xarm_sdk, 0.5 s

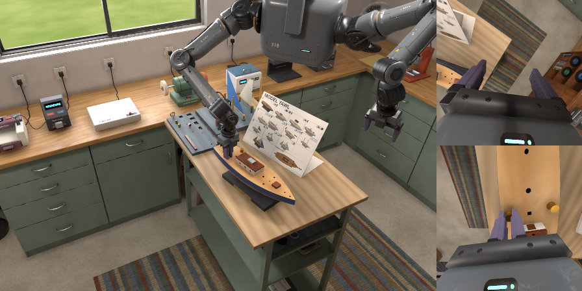R 310 -178 152, 0 0 -100, -92 40 0, 14. L 266 428 459, -34 5 -94, 21 98 -3, 94. Base. Camera 1525 402 1237, -71 -37 -61, -46 89 0
right.set_servo_cartesian([310.4, -177.5, 152.5, 180.0, 0.0, -113.5])
right.set_gripper_position(123)
left.set_servo_cartesian([266.3, 427.6, 459.2, -178.2, -20.2, 167.2])
left.set_gripper_position(850)
base.move(0.0, 0.0, 0.0)

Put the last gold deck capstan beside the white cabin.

right.set_servo_cartesian([310.4, -177.7, 145.2, 180.2, 0.4, -113.0])
right.set_gripper_position(286)
left.set_servo_cartesian([266.3, 427.6, 459.2, -178.2, -20.1, 167.2])
base.move(0.0, -0.2, 0.0)
